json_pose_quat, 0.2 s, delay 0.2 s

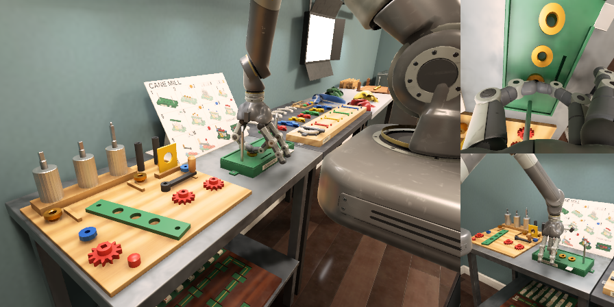R 536 -210 44, 0 -1 -100, -97 -24 0, 0, tips 0 -12 156, 30 111 167, 0 6 158, -30 112 167. Base. Camera 26 496 384, 61 -70 -37, -75 -66 0
{"arm": {"position": [0.536, -0.210, 0.044], "rotation": [0.005, 0.789, -0.615, 0.004], "gripper": 0.000, "thumb": [0.000, -0.012, 0.156], "index": [0.030, 0.111, 0.167], "middle": [0.000, 0.006, 0.158], "ring": [-0.030, 0.112, 0.167]}, "base": [0.000, 0.000, 0.000]}

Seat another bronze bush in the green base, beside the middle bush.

{"arm": {"position": [0.535, -0.209, 0.023], "rotation": [0.001, 0.789, -0.615, 0.000], "thumb": [0.000, 0.009, 0.143], "index": [0.030, 0.103, 0.173], "middle": [0.000, -0.025, 0.134], "ring": [-0.030, 0.101, 0.174]}}
